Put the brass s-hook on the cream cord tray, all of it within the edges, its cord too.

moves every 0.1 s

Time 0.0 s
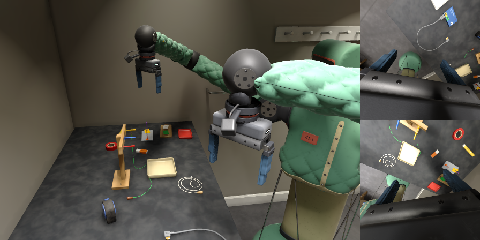C525 R465581503500600500426500567110e519567610 L529583360500600500426500567110e652548332

R502498500500500500460 L502499500
R503502498500501500460
R505508494500503500460
R508519487500505500460
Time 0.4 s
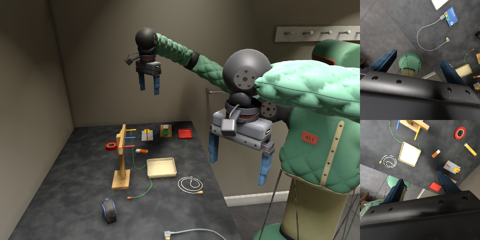C525 R466584501500600500428500570072e519567610 L529583360500600500426500567110e652548332

R511531479500508500460
R513539474500511500462
R514542473500513500500 L502498500
R514544473499514501500
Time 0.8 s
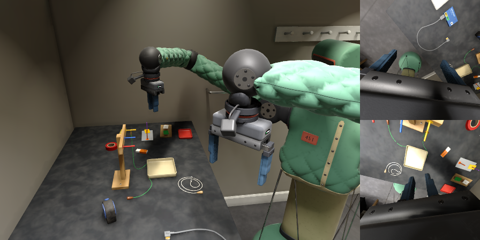C525 R471602490500600501441500581026e516566607 L529583360500600500426500567110e652548332

R514545474499516501500
R513545476499516500500
R512547477499516500500
R511549479499516500500
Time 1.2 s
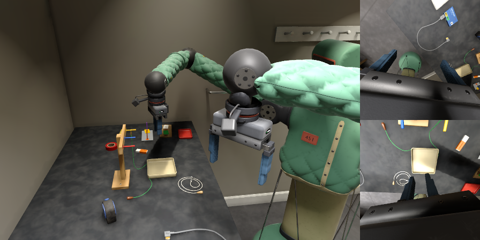C525 R476623479500600500463499593026e513562601 L530583360500600500426500567110e652548332

R510549481499515500500
R509550484499513500500
R507552487500512500500
R506552491500509500500
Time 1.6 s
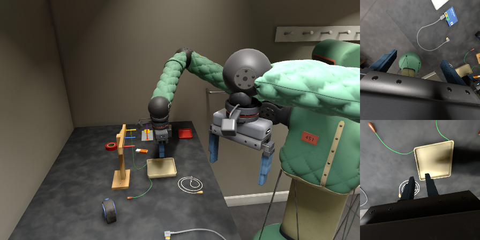C525 R479646472500600501481499598026e508560593 L529583360500600500426500567110e652548332

R504549495499506501500
R502540498
R501525499499501500500
R502512500
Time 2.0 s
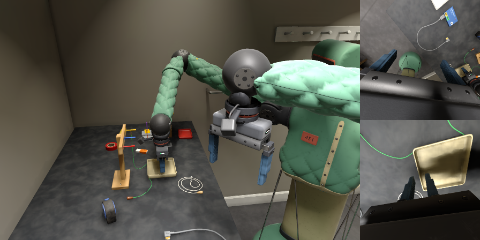C525 R479662471500600500485500599026e504563588 L529583360500600500426500567110e652548332

hold
hold
R501498500
hold
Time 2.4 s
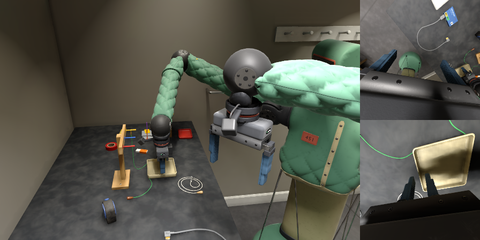C525 R479663471500600500485500599026e504563588 L530583360500600500426500567110e652548332

R501501500
R501505500500500500494
R501509499
R501513499500500501491
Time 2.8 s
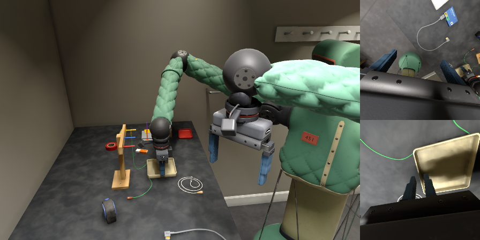C525 R479666470500600500485500599016e503564586 L529583360500600500426500567110e652548332

R501512500500500501495
R501508500
R501504501
R502501501
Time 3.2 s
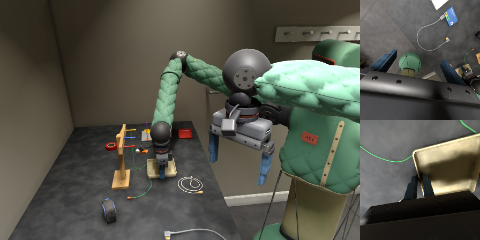C525 R479670470500600500485500599015e502564585 L529583360500600500426500567110e652548332

hold
R501498500500500500493
hold
R502498501500500500497
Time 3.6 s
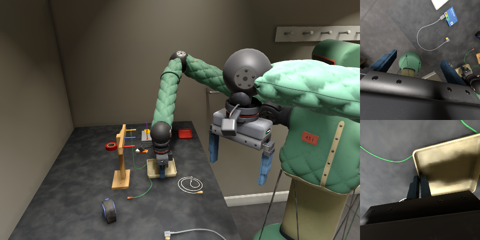C525 R479670470500600500485500599002e502564585 L530583360500600500426500567110e652548332

R502498501
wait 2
R501498500500501500497
hold
R501496501500500500500
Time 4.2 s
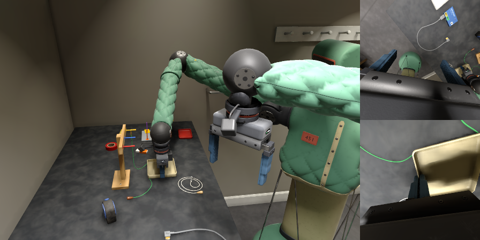C525 R479670470500600500486500599002e502564584 L529583360500600500426500567110e652548332

R502493501
R502490501
R502487501500501500500
R503487501500504500500
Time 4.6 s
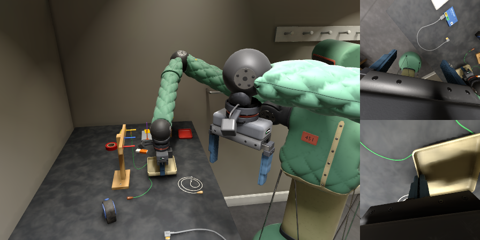C525 R479667470500600499487501599002e503564586 L529583360500600500426500567110e652548332

R505490502501507501500
R507493502501511501500
R509496502500514500500
R510499503500515500500
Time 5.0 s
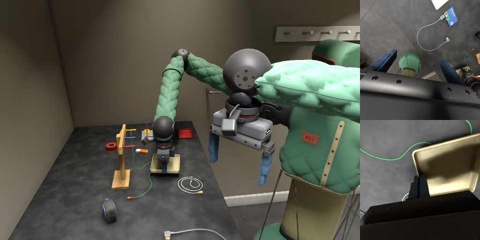C525 R482665471500600500505500600002e504562587 L530583360500600500426500567110e652548332

R509501503500514500500
R508502503500511500500
R506502502500507500500
R503500501500504500500
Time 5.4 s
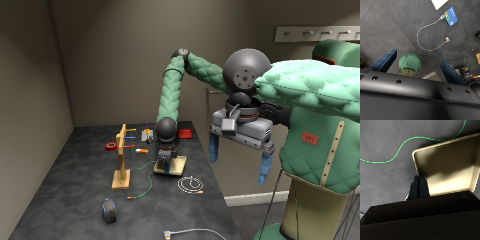C525 R484666472500600500520500598002e504562587 L529583360500600500426500567110e652548332

R502499501
hold
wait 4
R502496501
hold
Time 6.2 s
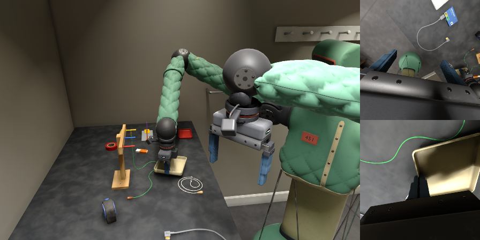C525 R485666472500600500520500598002e504562587 L529583360500600500426500567110e652548332

R502497501
hold
hold
R504500503
R507502505
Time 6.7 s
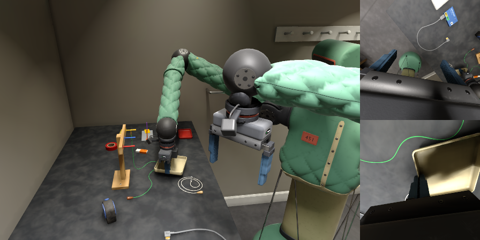C525 R485666472500600500520500598002e504562588 L529583360500600500426500567110e652548332

R507504504
R505505503
R503506502
R502505501
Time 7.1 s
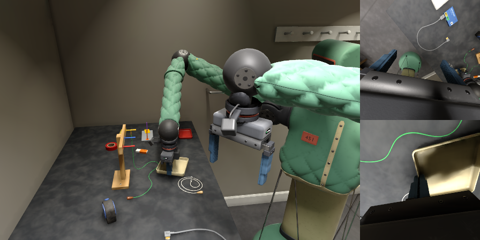C525 R487670474500600500521500598002e504563589 L530583360500600500426500567110e652548332

R500501499
R497499498
R495499498
R495499498500500501520
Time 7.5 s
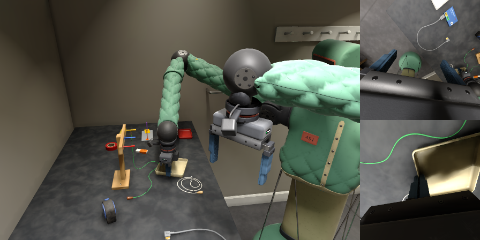C525 R485670473500600500520500598002e504563587 L530583360500600500426500567110e652548332

R497499499
R499499500
hold
hold
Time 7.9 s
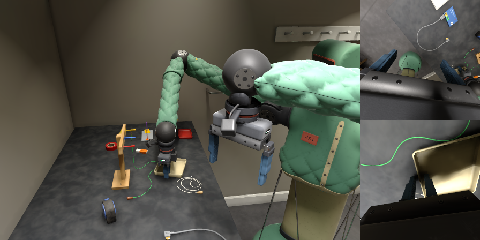C525 R484671472500600500520500598022e503563587 L529583360500600500426500567110e652548332

hold
hold
R501491501500500500504
R501482501500500500514
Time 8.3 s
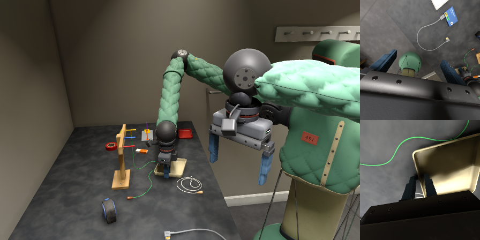C525 R484669472500600500520500598022e504563587 L529583360500600500426500567110e652548332

R500469501
R499458501500498500500
R499450501500497500500
R499448501501496500500
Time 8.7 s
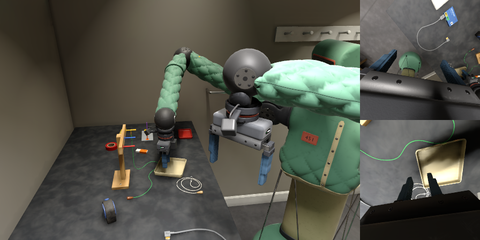C525 R483653473500600500518500598036e508560592 L530583360500600500426500567110e652548332

R498447501501494500500
R497446501500493500500
R495448503500493500500
R493448504501492500500
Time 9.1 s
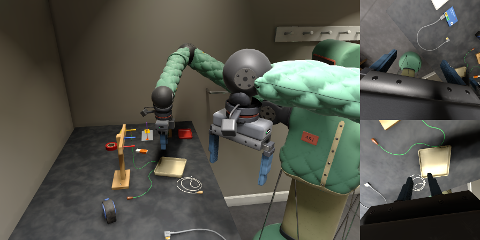C525 R481630473500600500508500600036e512555595 L529583360500600500426500567110e652548332

R489448505501492500500
R484451506500492500500
R476458508500493500500
R467467512500494501500
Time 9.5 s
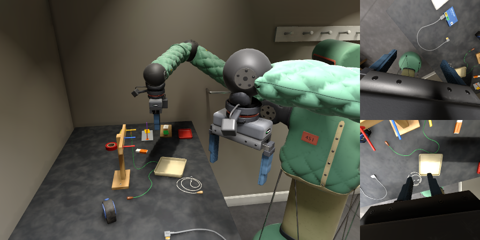C525 R473610476500600500496500600036e515551596 L530583360500600500426500567110e652548332

R459481514500494501500
R455496516501495500500
R457507515501496500500
R462512513
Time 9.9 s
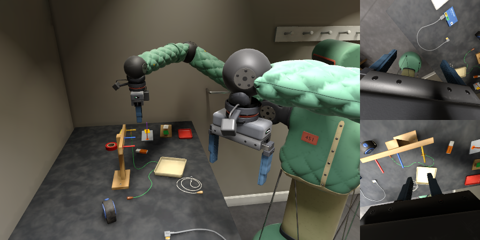C525 R454607482500600500488500599036e513553595 L529583360500600500426500567110e652548332

R474511510
R486509506500500501500
R496504502
hold
